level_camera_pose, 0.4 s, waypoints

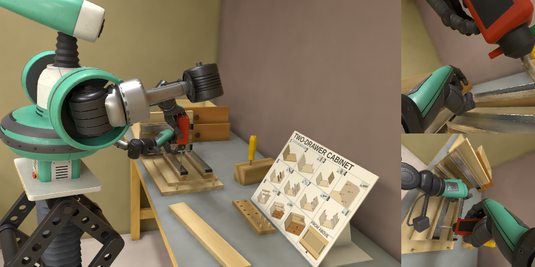R -63 440 1392, 40 92 1, -4 0 100, 35, tips 3 16 123, 19 64 123, 4 68 124, -13 72 121, -30 67 110. L -56 535 1528, 67 57 48, -33 80 -50, 10, tips 17 -29 106, 18 -65 108, 7 -44 74, -10 -40 66, -21 -39 60. Base. Camera 646, 2 30 95, 100 -5 0
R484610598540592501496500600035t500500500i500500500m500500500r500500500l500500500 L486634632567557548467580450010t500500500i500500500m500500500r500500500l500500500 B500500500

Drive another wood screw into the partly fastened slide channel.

R485613598539592500497501600020t515549482i501482494m500489496r500495499l502497499 L486634632566557548467580450010t500501500l500500499
